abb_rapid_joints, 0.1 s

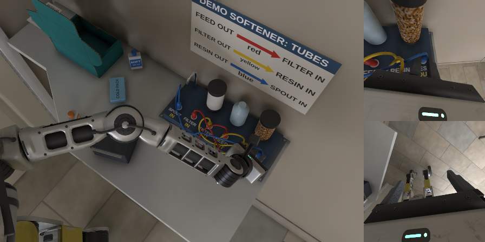R joints 108 45 -85 114 -71 101 -109, 371 -159 269, 0 0 -100, 0 -100 0, 110. L joints 89 13 -123 49 -122 53 -88, 710 226 68, 63 37 -68, 51 -86 0, 15. Torso joints 441. Base. Camera 427 -75 1005, 7 44 -90, 99 -16 0
T_ROB_R: MoveAbsJ [107.9,45.2,-84.5,113.9,-70.8,101.2,-108.8], vmax, fine, tool0;
T_ROB_R: g_MoveTo 110.0;
T_ROB_L: MoveAbsJ [88.8,12.6,-123.3,48.8,-121.5,52.7,-88.1], vmax, fine, tool0;
T_ROB_L: g_MoveTo 14.7;
Set_torso [441.0];
Set_base [0.0,0.0,0.0];

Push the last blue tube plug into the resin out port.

T_ROB_L: MoveAbsJ [88.4,12.1,-123.0,47.8,-120.8,52.7,-89.1], vmax, fine, tool0;
T_ROB_L: g_MoveTo 0.0;
Set_base [-0.1,0.1,0.0];
